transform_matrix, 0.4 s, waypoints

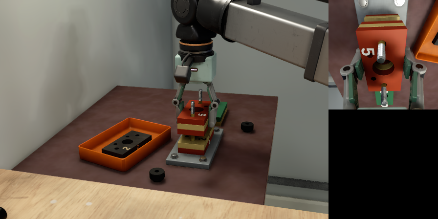R 676 -402 69, 0 0 -100, 100 2 0, 53. Base. Camera 490 371 399, 29 -89 -36, -95 -30 -3
matrix: -0.018 1.000 -0.001 0.676 1.000 0.018 0.000 -0.402 0.000 -0.001 -1.000 0.069; gripper: 0.053
base: 0.000 0.000 0.000

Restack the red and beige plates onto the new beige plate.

matrix: -0.016 1.000 -0.001 0.675 1.000 0.016 0.003 -0.402 0.003 -0.001 -1.000 0.051; gripper: 0.039
